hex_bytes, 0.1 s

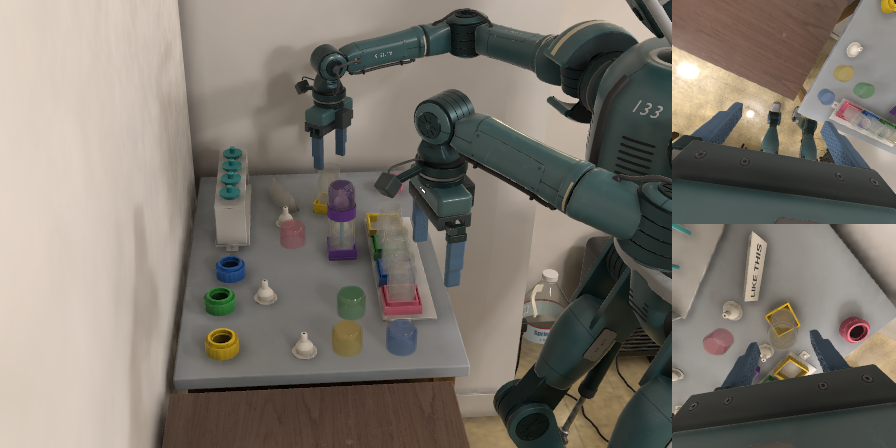R -16 834 1694, 0 100 0, 56 0 83, 70. L 137 671 1051, 0 100 0, -28 0 96, 110. Base. Camera 962, 0 51 86, 100 0 0

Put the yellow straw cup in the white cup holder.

8097F486A8008008005D2800800800800800800000800800800
